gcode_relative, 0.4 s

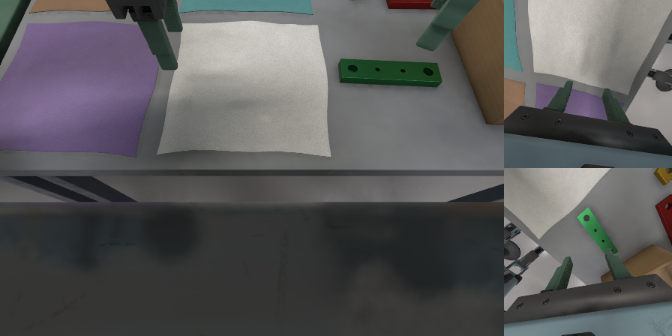R 457 -209 130, 0 0 -100, 89 -46 0, 60. L 472 107 85, 1 0 -100, -100 -1 -1, 56. Base. Head 0 69. Camera 200 0 324, 36 0 -93, 0 -100 0

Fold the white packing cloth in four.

T1 G91 G1 X10.6 Y66.5 Z-27.9 A0.2 B0.3 C16.7 S56.0
